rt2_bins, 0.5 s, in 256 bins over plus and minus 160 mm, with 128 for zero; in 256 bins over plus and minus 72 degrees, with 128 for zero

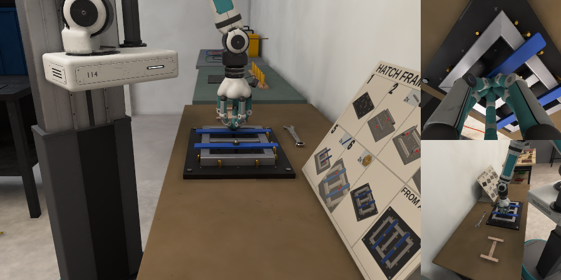R 273 337 926, 0 -1 -100, 65 -76 0, 5, tips 0 -10 143, 11 -4 144, 7 9 143, -6 9 144, -11 -3 144. Base. Camera 1029 -380 1255, -72 60 -34, 64 77 -1

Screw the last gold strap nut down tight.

0 128 128 128 128 128 31 255 128 128 128 128 128 128 128 128 128 128 128 128 128 128 128 128 128 128
